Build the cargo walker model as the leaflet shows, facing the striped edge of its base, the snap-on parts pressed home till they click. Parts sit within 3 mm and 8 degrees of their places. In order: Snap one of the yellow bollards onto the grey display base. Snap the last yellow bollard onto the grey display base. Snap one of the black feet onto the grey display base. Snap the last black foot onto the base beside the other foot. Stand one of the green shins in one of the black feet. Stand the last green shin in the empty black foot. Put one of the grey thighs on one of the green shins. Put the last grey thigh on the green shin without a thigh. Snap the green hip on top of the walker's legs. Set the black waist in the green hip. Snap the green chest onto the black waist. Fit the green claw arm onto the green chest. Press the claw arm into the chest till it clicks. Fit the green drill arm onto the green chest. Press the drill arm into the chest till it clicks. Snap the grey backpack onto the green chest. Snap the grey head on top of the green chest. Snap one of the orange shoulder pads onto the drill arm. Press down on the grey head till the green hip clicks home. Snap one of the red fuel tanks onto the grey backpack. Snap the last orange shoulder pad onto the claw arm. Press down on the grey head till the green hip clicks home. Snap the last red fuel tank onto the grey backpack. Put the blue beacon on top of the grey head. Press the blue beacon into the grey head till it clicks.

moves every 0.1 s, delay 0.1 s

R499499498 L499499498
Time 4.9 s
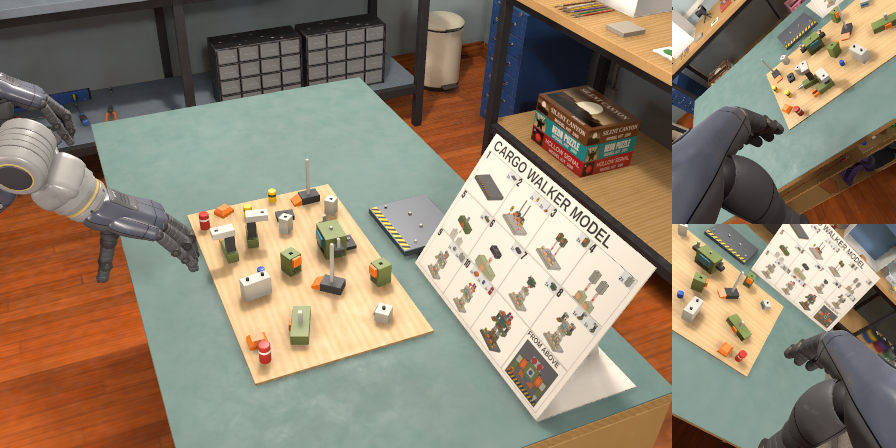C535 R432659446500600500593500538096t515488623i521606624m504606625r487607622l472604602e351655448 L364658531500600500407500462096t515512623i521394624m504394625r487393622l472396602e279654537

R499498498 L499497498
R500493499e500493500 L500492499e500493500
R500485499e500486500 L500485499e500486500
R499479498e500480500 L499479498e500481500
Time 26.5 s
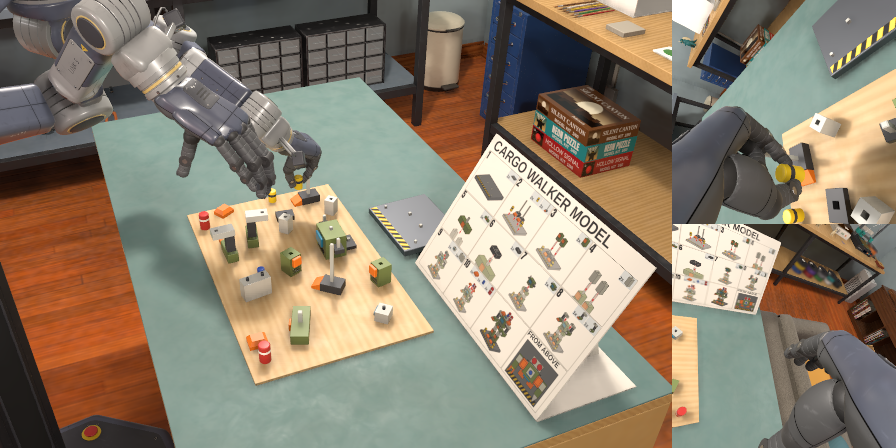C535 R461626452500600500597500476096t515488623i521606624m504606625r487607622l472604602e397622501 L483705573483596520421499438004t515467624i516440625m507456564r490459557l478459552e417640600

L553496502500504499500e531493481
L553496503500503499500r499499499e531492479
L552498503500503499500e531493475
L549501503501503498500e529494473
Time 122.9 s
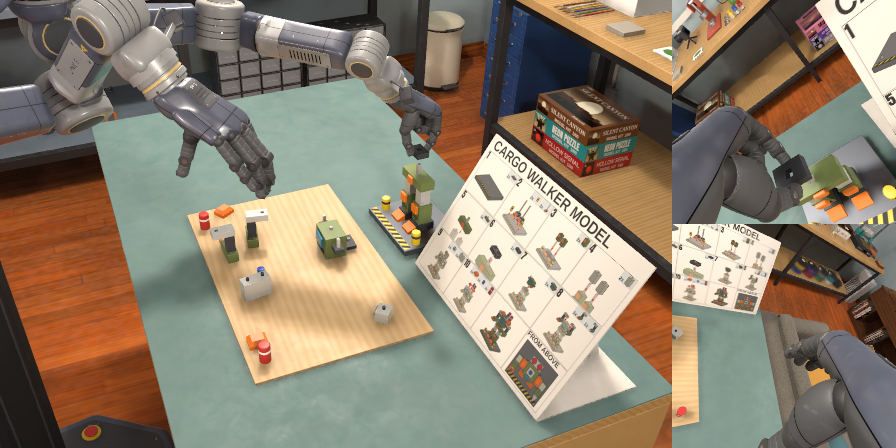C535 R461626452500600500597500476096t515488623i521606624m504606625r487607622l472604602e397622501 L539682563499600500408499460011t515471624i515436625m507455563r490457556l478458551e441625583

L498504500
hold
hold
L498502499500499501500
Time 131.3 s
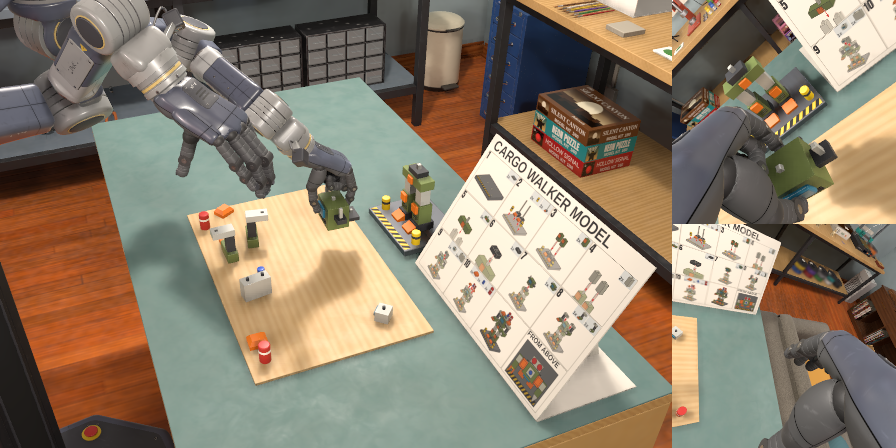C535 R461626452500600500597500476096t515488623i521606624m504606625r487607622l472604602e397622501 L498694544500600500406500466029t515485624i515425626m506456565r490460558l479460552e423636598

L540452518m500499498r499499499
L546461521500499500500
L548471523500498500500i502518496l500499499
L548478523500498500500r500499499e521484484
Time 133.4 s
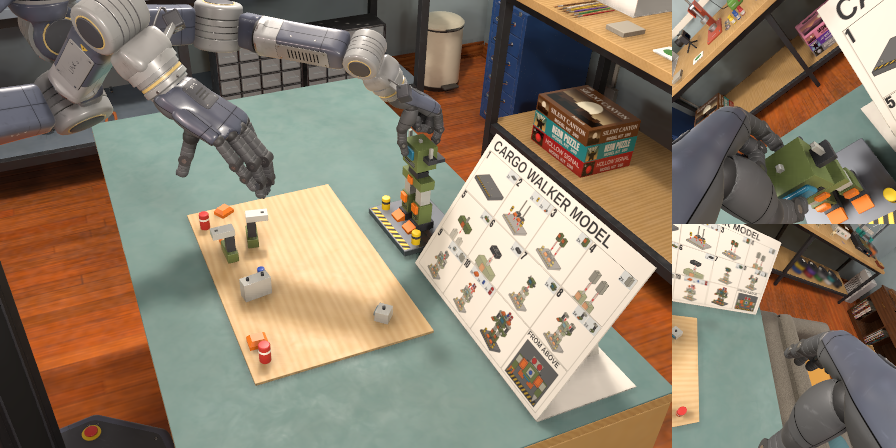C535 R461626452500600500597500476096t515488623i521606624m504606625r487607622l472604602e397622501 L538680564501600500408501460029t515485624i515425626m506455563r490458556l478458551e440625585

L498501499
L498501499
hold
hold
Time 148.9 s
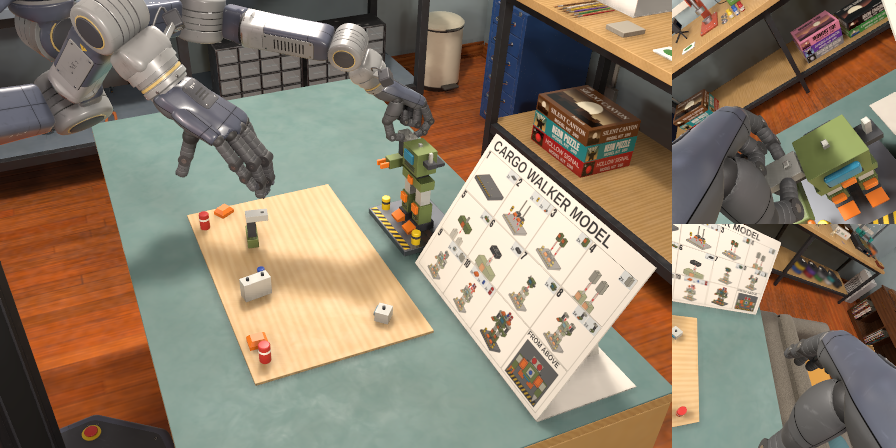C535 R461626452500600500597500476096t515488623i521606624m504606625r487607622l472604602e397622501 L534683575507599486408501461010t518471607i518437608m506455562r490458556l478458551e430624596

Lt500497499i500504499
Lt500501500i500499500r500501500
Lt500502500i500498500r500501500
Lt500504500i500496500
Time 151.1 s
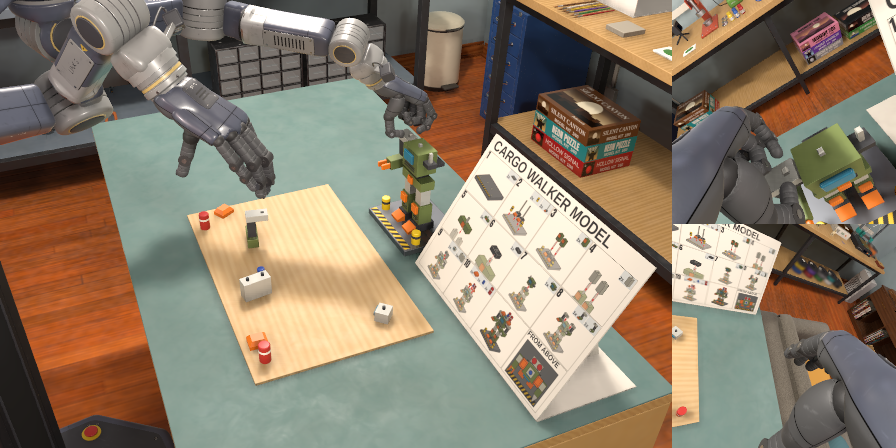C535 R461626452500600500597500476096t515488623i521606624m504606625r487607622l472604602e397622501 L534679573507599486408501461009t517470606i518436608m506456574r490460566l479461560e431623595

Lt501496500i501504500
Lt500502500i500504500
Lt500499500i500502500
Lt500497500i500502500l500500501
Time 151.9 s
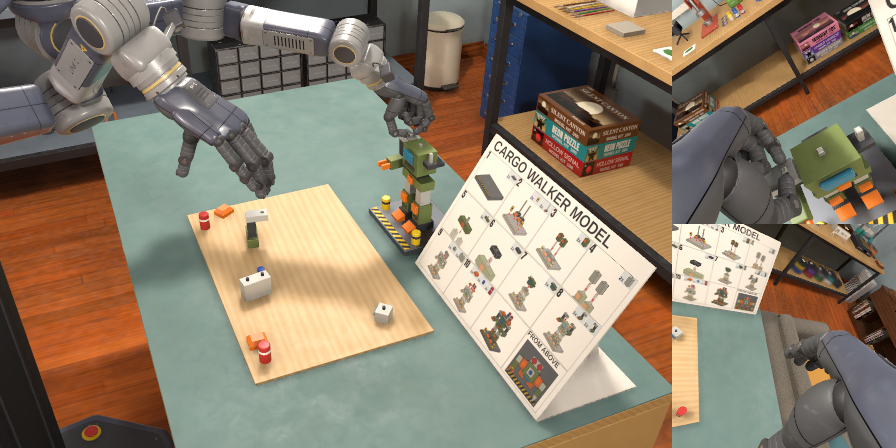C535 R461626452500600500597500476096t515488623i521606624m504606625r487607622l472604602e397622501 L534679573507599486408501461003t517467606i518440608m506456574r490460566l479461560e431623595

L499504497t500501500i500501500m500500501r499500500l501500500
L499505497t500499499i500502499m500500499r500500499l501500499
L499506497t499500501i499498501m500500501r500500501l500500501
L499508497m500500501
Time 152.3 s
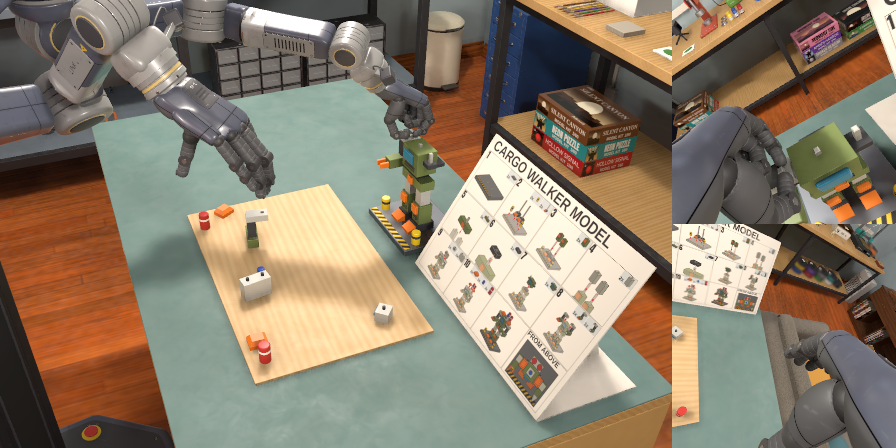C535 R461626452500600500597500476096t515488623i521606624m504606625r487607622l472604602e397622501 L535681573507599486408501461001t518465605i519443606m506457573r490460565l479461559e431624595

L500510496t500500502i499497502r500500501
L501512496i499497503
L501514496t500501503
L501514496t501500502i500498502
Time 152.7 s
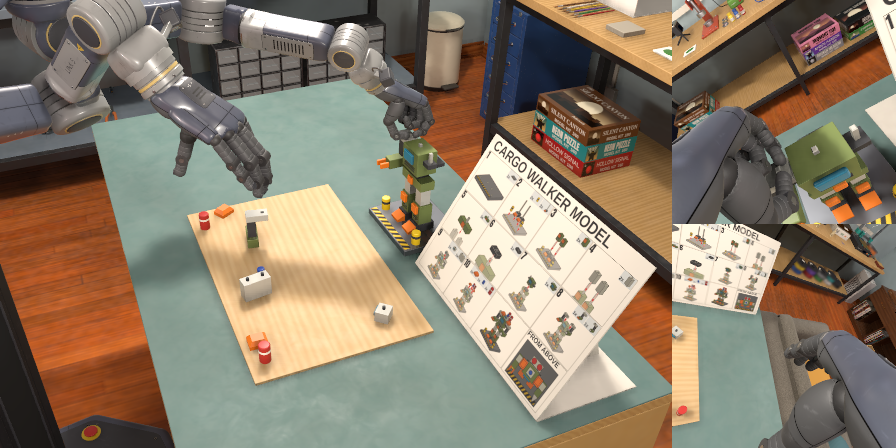C535 R460626452500600500597500476096t515488623i521606624m504606625r487607622l472604602e397622501 L534681572508599486408502460000t517464604i519442606m506457574r490460566l478461560e432625594

L501515496t501498501i500501501m500500498r500500498l501499498
Lt501497500i500502500m500500497r500500497
L501516496m500500497l501499497
Lm500500497r500500497
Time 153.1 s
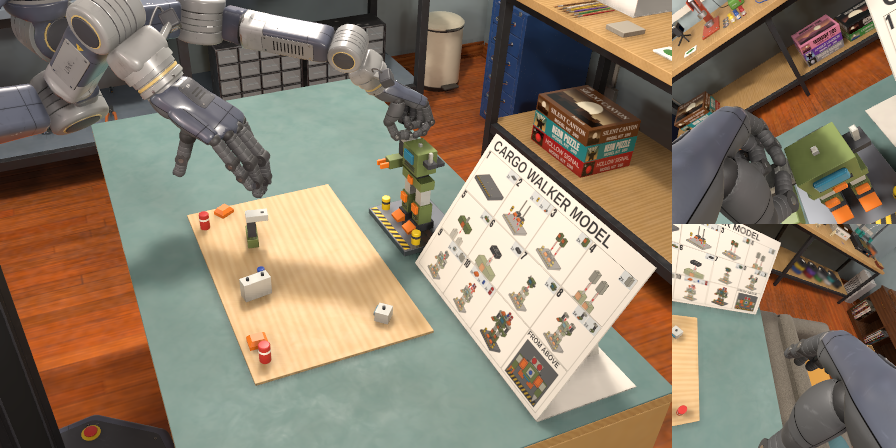C535 R460626452500600500597500476096t515488623i521606624m504606625r487607622l472604602e397622501 L535681572508599486408502460000t517463603i519443605m506457572r490460564l479460558e432625594

Lt501498502m500500497r500500497l500500498
L500516496m500500497l500500498
Lm500500497r500500497l500500498
L500516496
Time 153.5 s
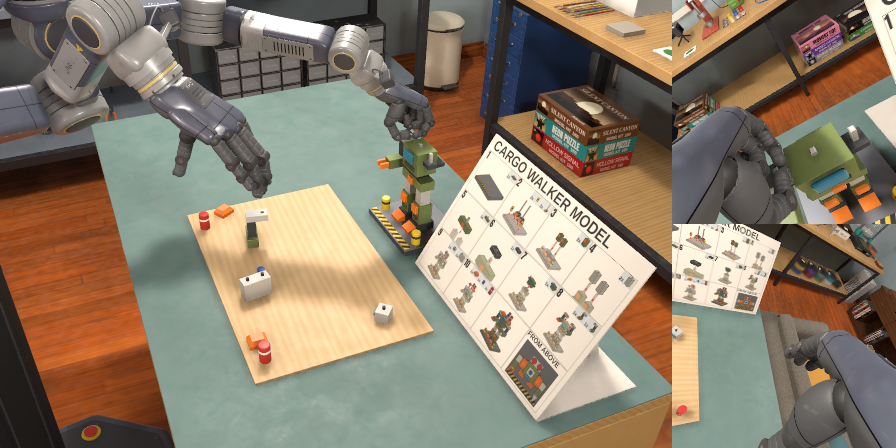C535 R460626452500600500597500476096t515488623i521606624m504606625r487607622l472604602e397622501 L535682572508599486408502460000t516463602i519444604m506457568r490460560l479460554e432625594

Lm500500497r500499497l500499498
hold
Lm500500497r500499498l500499498
L500517496
hold
Lm500499499r499499499l500499499
hold
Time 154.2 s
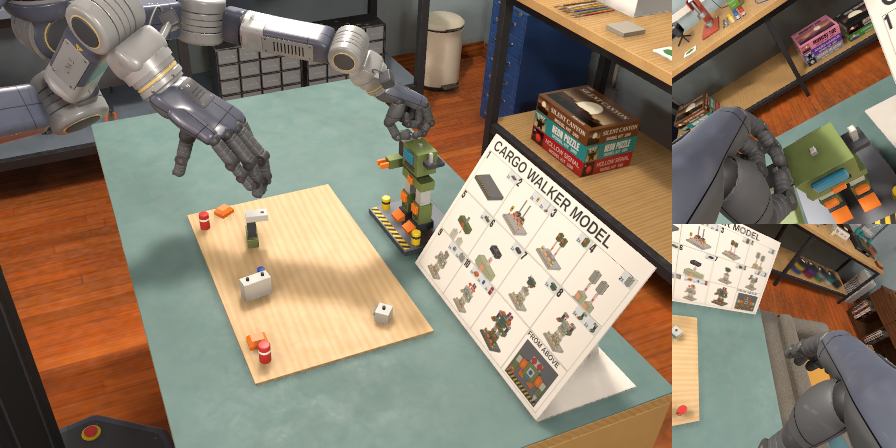C535 R460626452500600500597500476096t515488623i521606624m504606625r487607622l472604602e397622501 L535682572508599486408502460000t516462602i519444604m507456563r490458556l478458551e432625594

hold
L498505496500500501500t502500503i500499502
L496494497500500500500t501507504i499492503m500500504r500501502l500501501
L493485496500503500500t500516504i498486503m500501509r500501507l501502504
L487478496501507500500t499515501i498485501m500500508r500501505l501502505
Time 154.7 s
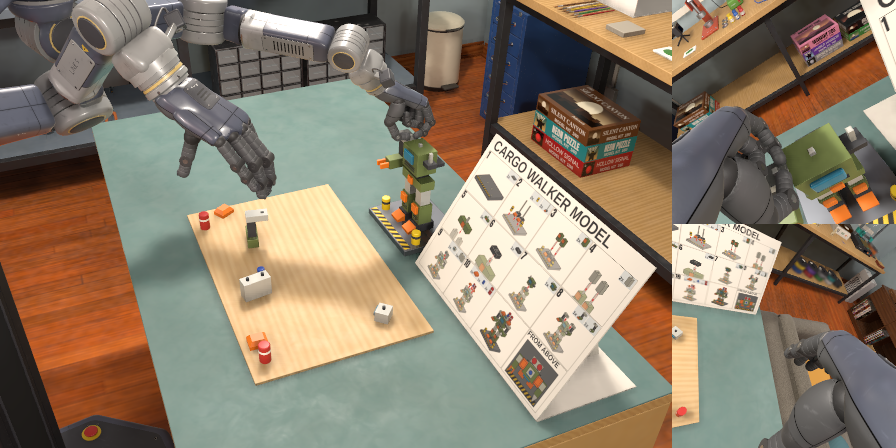C535 R462626452499600500597501476096t515488623i521606624m504606625r487607622l472604602e397622501 L534679571508599486408502462007t517468606i518436607m507456567r490459559l478459553e431624596

L475486492503514500500t499511501m500500506r500501504e486494514
L465501489504521501500i499495500m500500504r500500502e479501517
L460513488504526501500r500500502l500500502e474509517
L458519486505529501500r500500502e471512516
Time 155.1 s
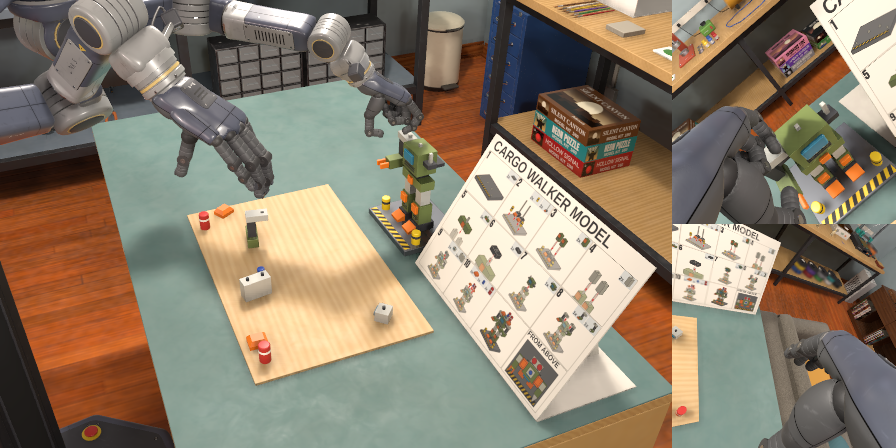C535 R461626452500600500597500476096t515488623i521606624m504606625r487607622l472604602e397622501 L520678567503599490400502491023t516479607i516426607m507456574r490459563l478460557e421624603

L457520485505530501500t500501500r500500502l500500502e473512513
L456519484505530500500r500500502e474511511
L455519484505530499500e473511510
L454519485505530498500l501501501e473511508
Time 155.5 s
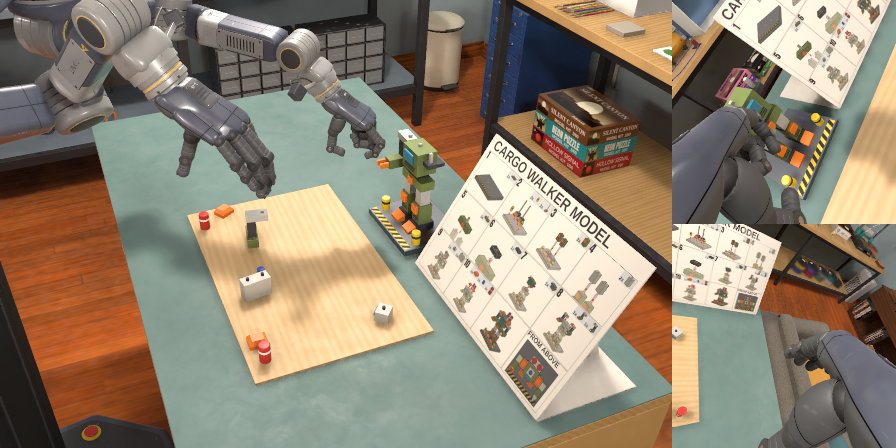C535 R461626452500600500597500476096t515488623i521606624m504606625r487607622l472604602e397622501 L501688561501600498407502536024t517480607i516426608m507457575r490460566l478460559e408629609

L454519485505529498500
L455519485504529498500
L455520486504530497500
L455520486504530497500
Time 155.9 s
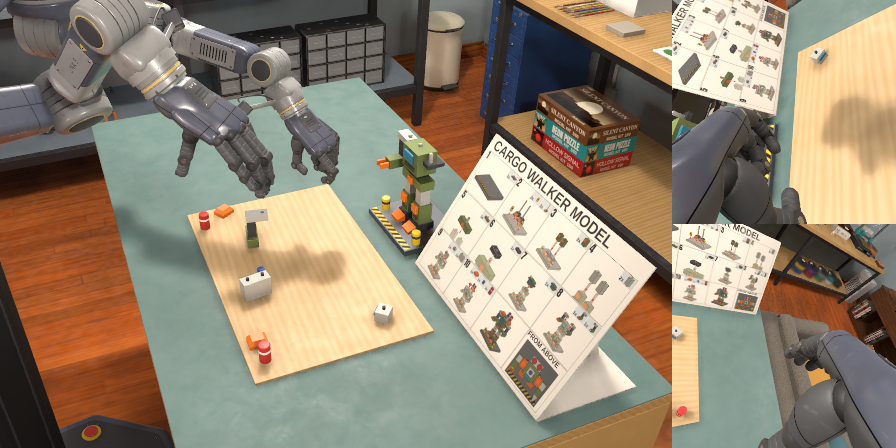C535 R461626452500600500597500476096t515488623i521606624m504606625r487607622l472604602e397622501 L481696555507600504433501574024t517480607i516426608m507457575r490460566l479461559e395635611

L455520485504530497500e477510501
L456519486503529496500e480508500
L462516488502525496500e482508499
L469513491501520497500e486507498
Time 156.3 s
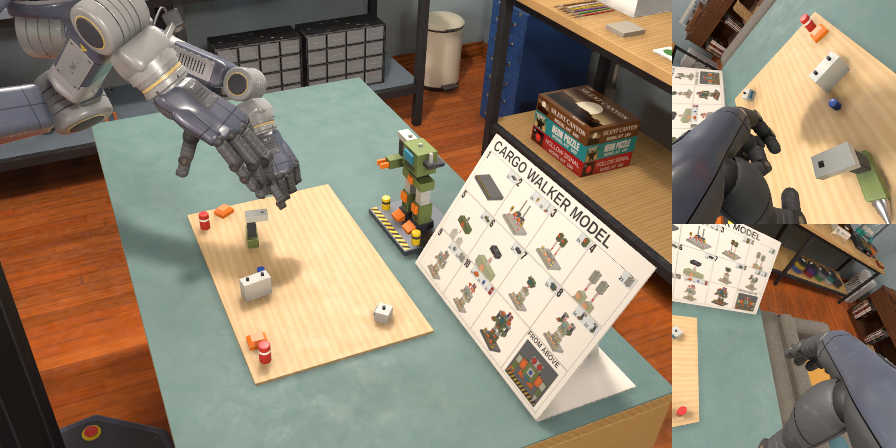C535 R461626452500600500597500476096t515488623i521606624m504606625r487607622l472604602e397622501 L463704549515599504469500595024t517480607i516426608m507457575r490460566l479461559e386639611

L480508494501513499500
L490504497500506499500
L496501499500502500500
hold
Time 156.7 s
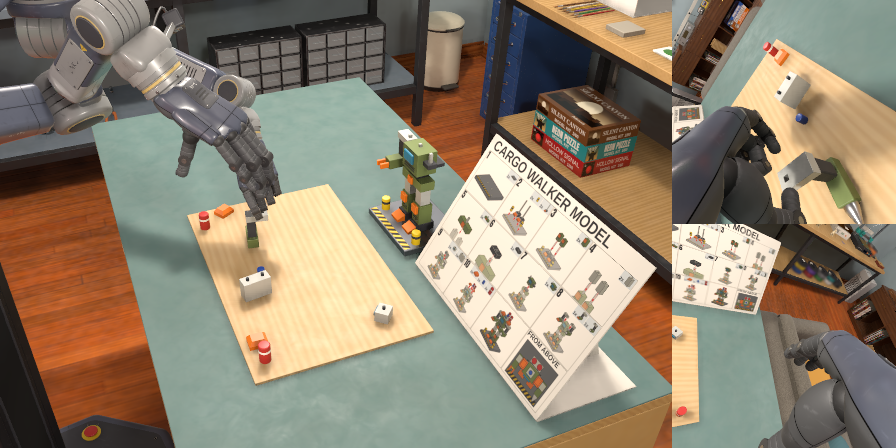C535 R461626452500600500597500476096t515488623i521606624m504606625r487607622l472604602e397622501 L458707548517598503482500598024t517480607i516426608m507457575r490460566l479461559e383640611

hold
L500504500t500499500
L501509501i500501500
L500510501
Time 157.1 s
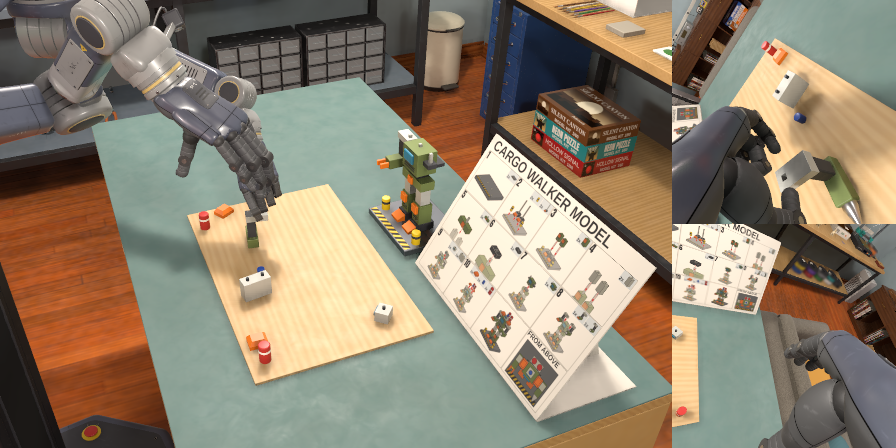C535 R461626452500600500597500476096t515488623i521606624m504606625r487607622l472604602e397622501 L458709548517599503482500598023t517479607i516426608m507457575r490460566l479461559e383641610

L499509500
L499505499
hold
hold
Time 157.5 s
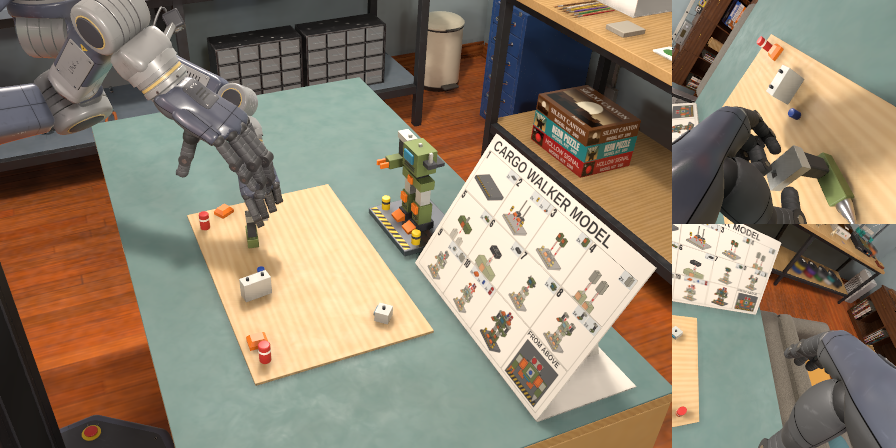C535 R461626452500600500597500476096t515488623i521606624m504606625r487607622l472604602e397622501 L459712548517599503482500598022t517479607i517427608m507457575r490460566l479461559e383642610

Lt500496500i500504500
Li501505500
Lt501496500i501505500
Li501505500
Lt500498499i500505500
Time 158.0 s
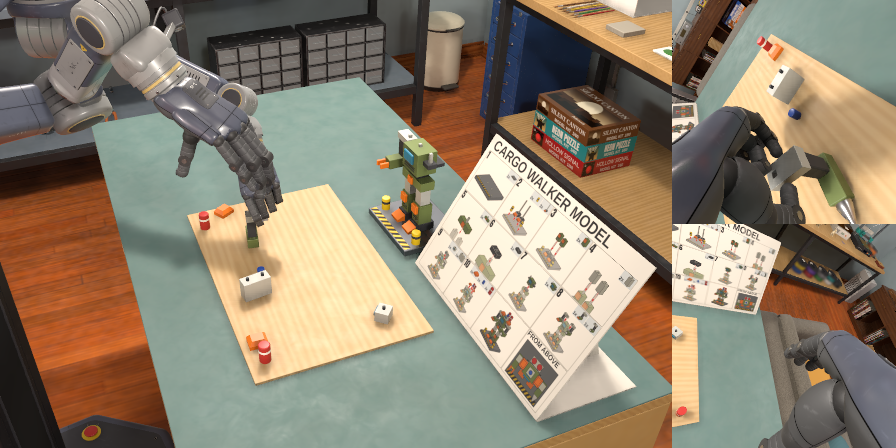C535 R461626452500600500597500476096t515488623i521606624m504606625r487607622l472604602e397622501 L459712548517599503482500598015t517475607i518433608m507457575r490460566l479461559e383642610

Li500505500
Lt500497500i500505500
Lt501497500i501505500
Lt500498499i500502499m500500499
Lt500493497i501506496m500500497r500500498l500500498
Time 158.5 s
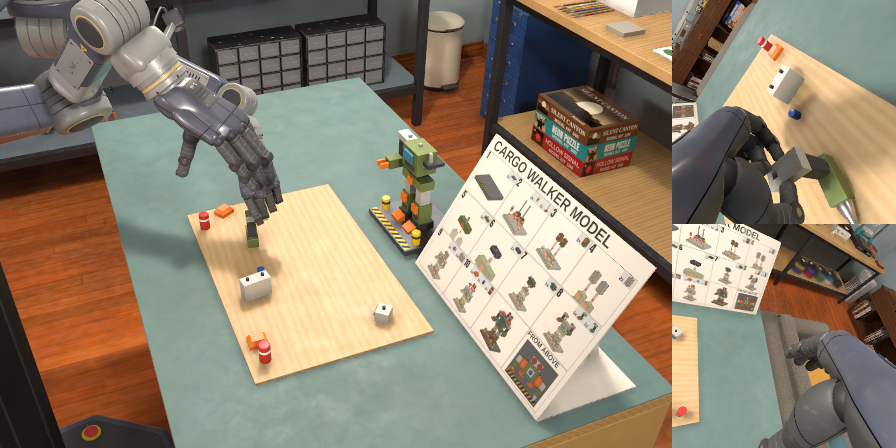C535 R461626452500600500597500476096t515488623i521606624m504606625r487607622l472604602e397622501 L459711548517599503482500598011t517473607i518437608m507457575r490460566l479461559e383642610

Lt501489495i502511493r500500497
Lt501488495m500500497l501500497
Lt501487495i503514493m500500497r500500497
Lm500500497r500500497l501499497
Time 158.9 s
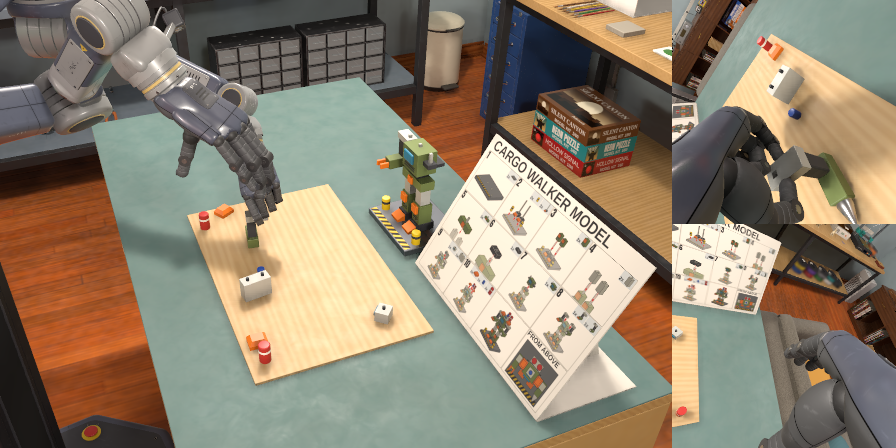C535 R461626452500600500597500476096t515488623i521606624m504606625r487607622l472604602e397622501 L459712548517599503482500598010t518471606i518437608m507456571r490460563l479461557e383642610

Li503515493m500500497
Lm500500497r500500497l500500498
Lm500500497l500500498
L499495500t501487494m500500497r500499497l500500498
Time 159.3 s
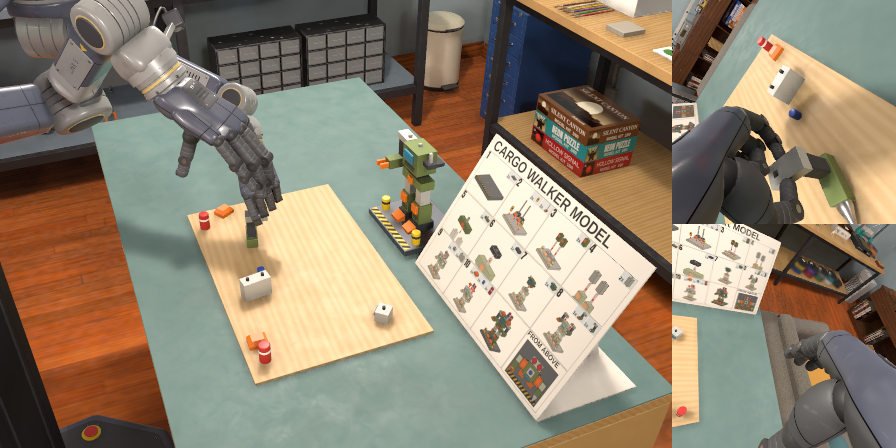C535 R461626452500600500597500476096t515488623i521606624m504606625r487607622l472604602e397622501 L459711548517599503482500598010t518471607i520437608m507456567r490460560l479460554e383642610

L501488500500499500500
L508483499500495500500m500499498r500499498l500499499
L516479499500489500500e511490504
L529475500500481500500e519487504
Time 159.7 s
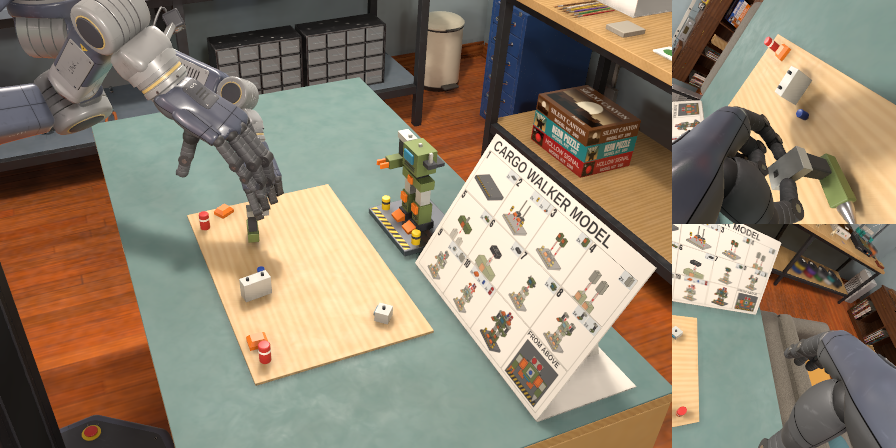C535 R461626452500600500597500476096t515488623i521606624m504606625r487607622l472604602e397622501 L461706548516599504476500597010t518471607i520437609m507456564r490459557l479460552e386639611

L541472500500475500500m500499499r500499499l500499499
L547470500500472500500
L549469500500470499500
L550468500500469499500r499499499
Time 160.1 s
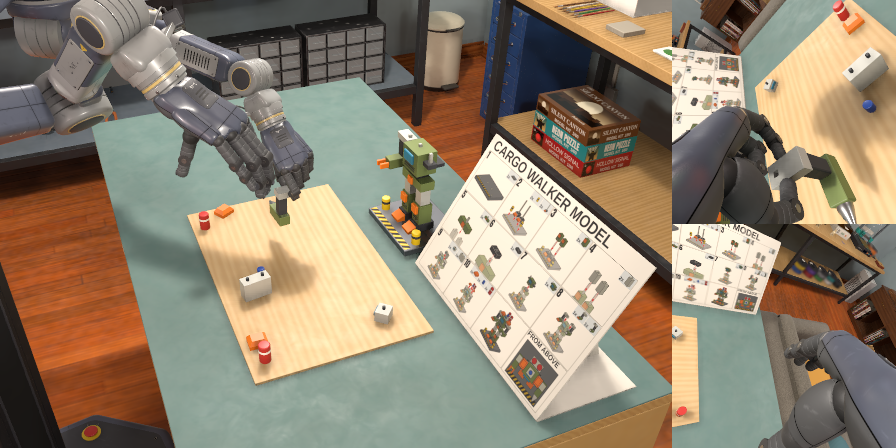C535 R461626452500600500597500476096t515488623i521606624m504606625r487607622l472604602e397622501 L480694549513599510441500581010t518471607i520437609m507455563r490458556l478459551e399633611

L550468500500469500500
L550467500501469499500e546486483
L550468501501469499500e547482479
L550468501500469499500e547482474
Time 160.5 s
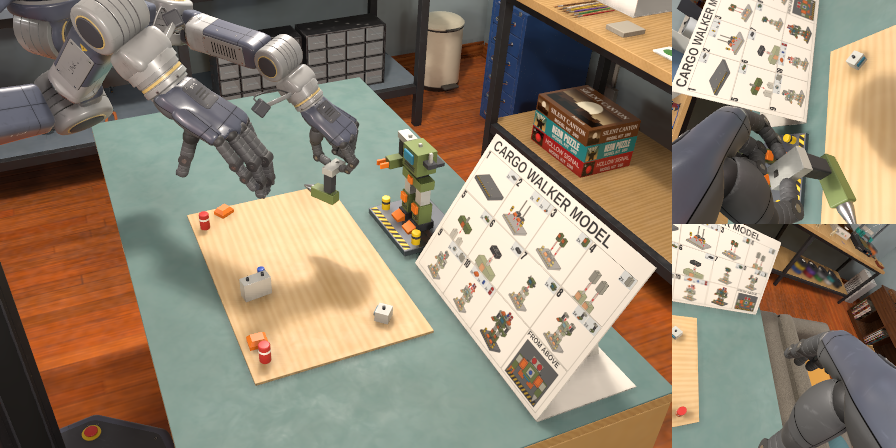C535 R461626452500600500597500476096t515488623i521606624m504606625r487607622l472604602e397622501 L503680549507599515411500545010t518471607i520437609m507455563r490457556l478458551e419627604

L550468501500469499500e548479468
L550468501501469500500
L549470502501469500500
L546478502501471499500
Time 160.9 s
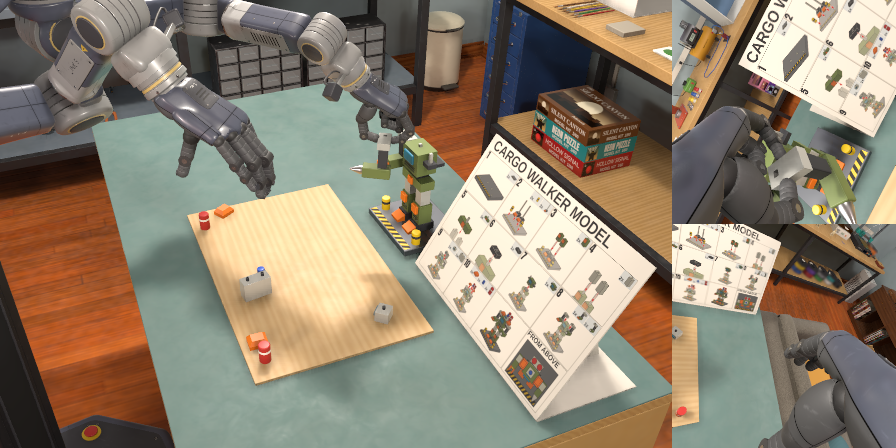C535 R461626452500600500597500476096t515488623i521606624m504606625r487607622l472604602e397622501 L526666550499599516400500499010t518471607i520437609m507455563r489457556l478458551e439618587

L541487501501474499500
L531503501501480500500
L520519501501486500500
L510529502501492499500e507509477
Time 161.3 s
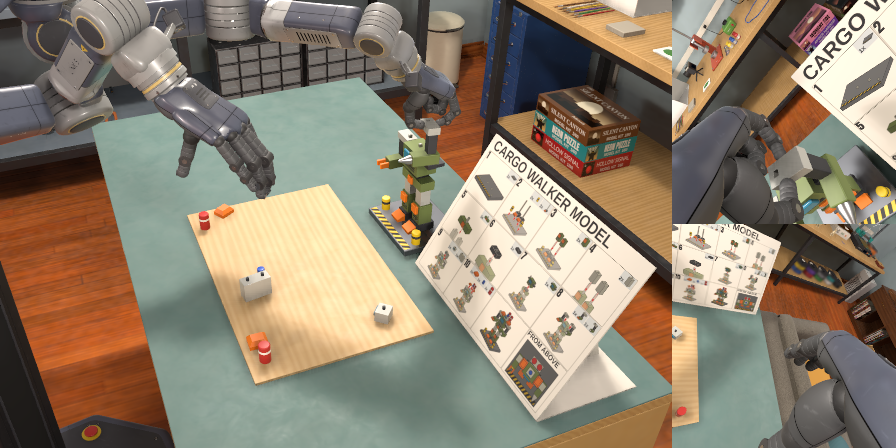C535 R461626452500600500597500476096t515488623i521606624m504606625r487607622l472604602e397622501 L543664550494599515407499464010t518471607i520437609m507455563r489457556l478458551e450616567

L502532502e503512489
L498524502
L497513500
L497504502
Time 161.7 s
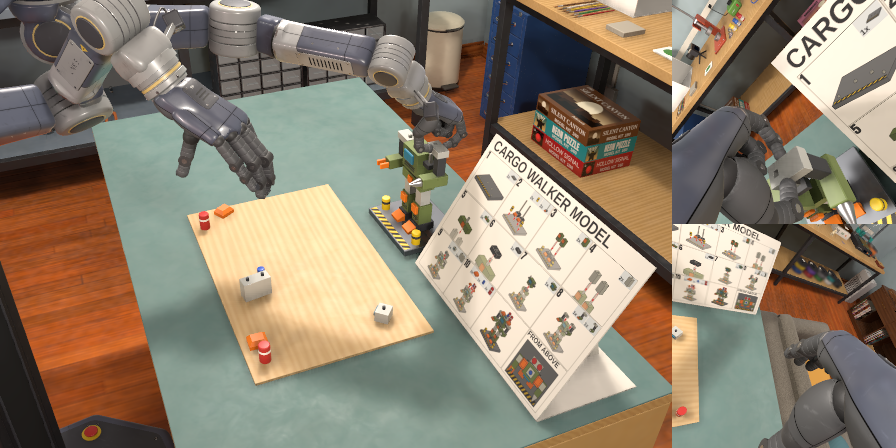C535 R461626452500600500597500476096t515488623i521606624m504606625r487607622l472604602e397622501 L545675551494599515408500460010t518471607i520437609m507455563r489457556l478458551e451620565

L496500504
L496499504
L496499503
L497499502t502488494
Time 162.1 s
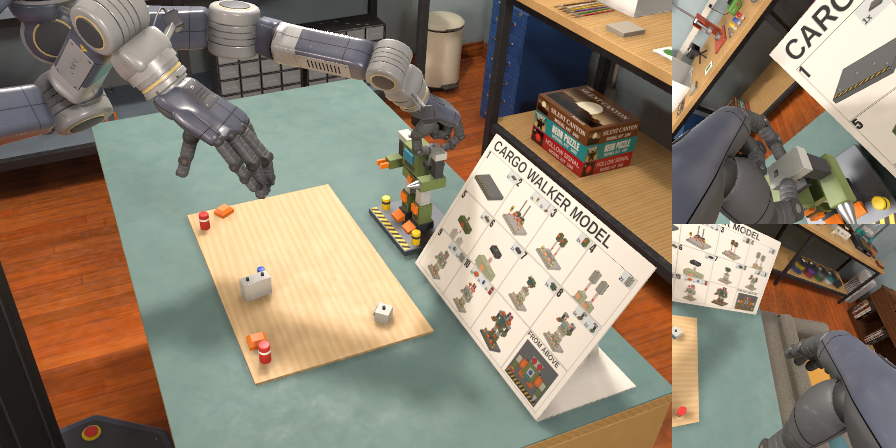C535 R461626452500600500597500476096t515488623i521606624m504606625r487607622l472604602e397622501 L544676553494599516408501460010t518471607i520437609m507455563r489457556l478458551e450620567

hold
hold
L498499499501498499500
L498500499502497499500
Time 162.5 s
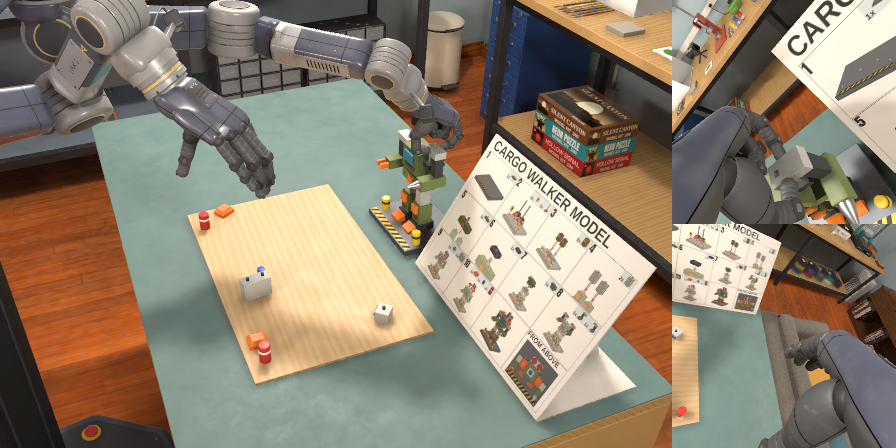C535 R461626452500600500597500476096t515488623i521606624m504606625r487607622l472604602e397622501 L544676553494599516408501460010t519471607i520437609m507455563r489457556l478458551e450620567

L498501499501498499500
L498502500
L498502500
L498502499
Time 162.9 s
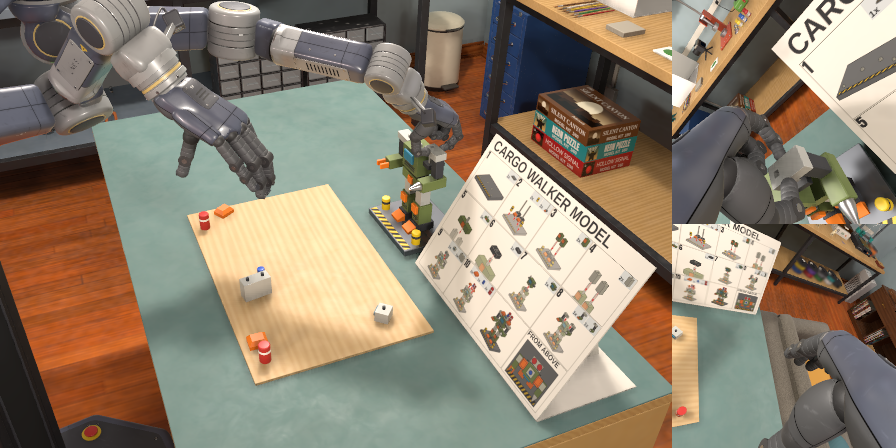C535 R461626452500600500597500476096t515488623i521606624m504606625r487607622l472604602e397622501 L544677553495598517409502458010t519471607i520437609m507455563r489457556l478458551e450621567

L498502499
L498502499
hold
hold
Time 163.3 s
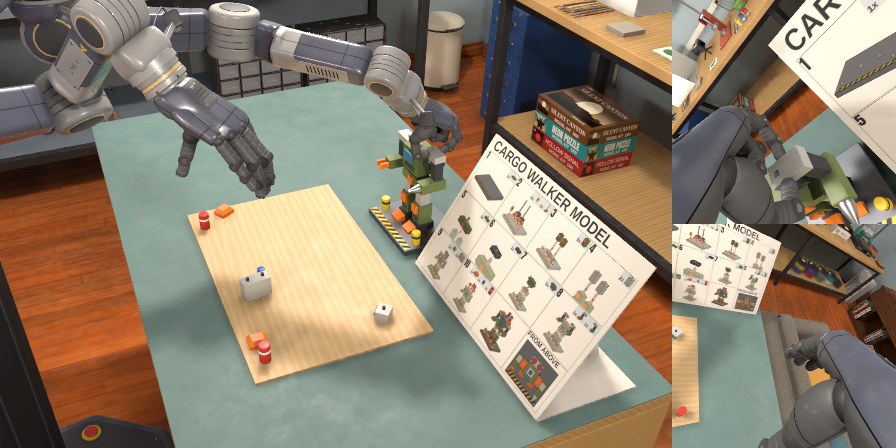C535 R461626452500600500597500476096t515488623i521606624m504606625r487607622l472604602e397622501 L543679553495598517410502458010t519471607i520437609m507455563r489457556l478458551e450621567

L498499499
hold
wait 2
L498502499500501500500
L498506499500503500500
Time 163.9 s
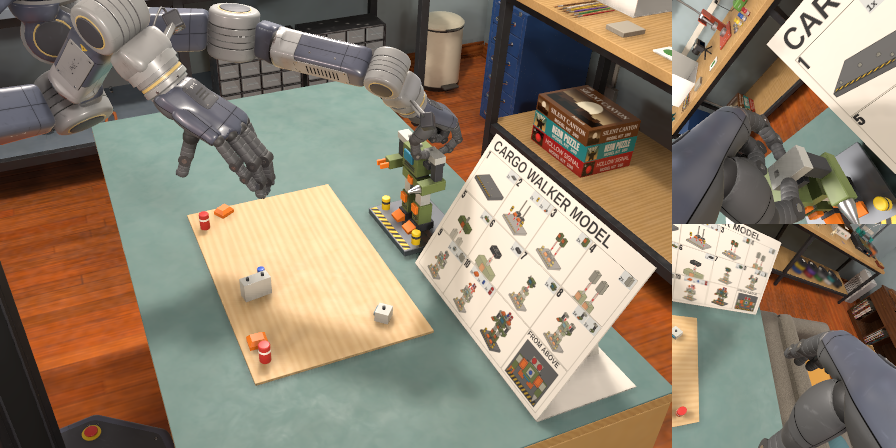C535 R461626452500600500597500476096t515488623i521606624m504606625r487607622l472604602e397622501 L543679553495598517409502458010t519471607i520437609m507455563r489457556l478458551e450622567

L498507499
L498506499
L498503499
hold
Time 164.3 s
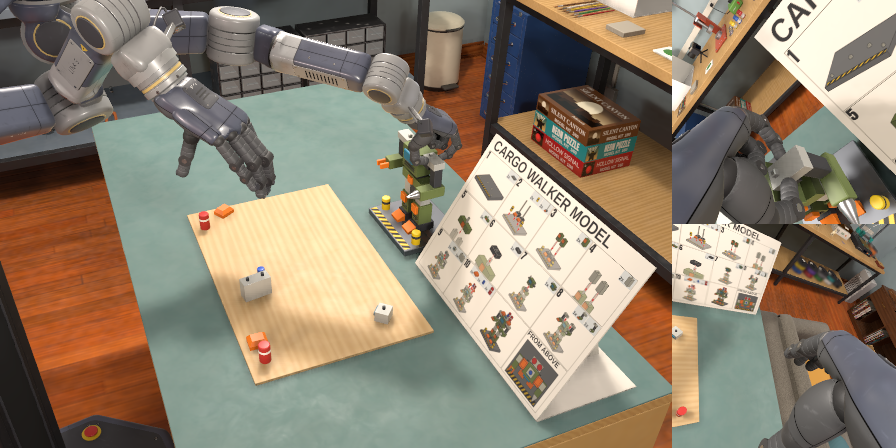C535 R461626452500600500597500476096t515488623i521606624m504606625r487607622l472604602e397622501 L543682553495598517408502460010t519471607i520437609m507455563r489457556l478458551e449623567

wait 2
Lt501490496i501511494
Lt501497499i500504498
Lt500501500i500499500
Lt500503500i500498500
Lt500504501i500497500
Lt500505501i500496500
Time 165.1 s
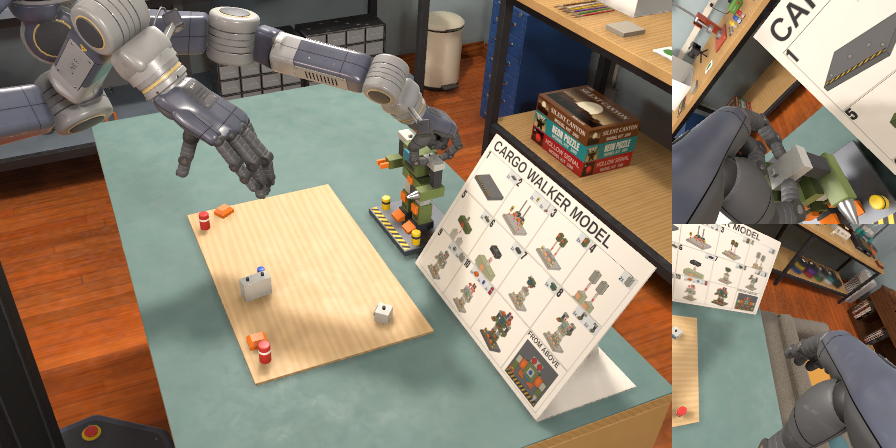C535 R461626452500600500597500476096t515488623i521606624m504606625r487607622l472604602e397622501 L543682553495598517408502460014t519474607i520435609m507455563r489457556l478458551e449623567

Lt499504499i499494499m500501505r500500503l500501504
Lt498502499i498496499m500502507r500501504l500501503
Li498498499m500502507r500502507l501502506
Lt499499500m500500506r500501504l501501503
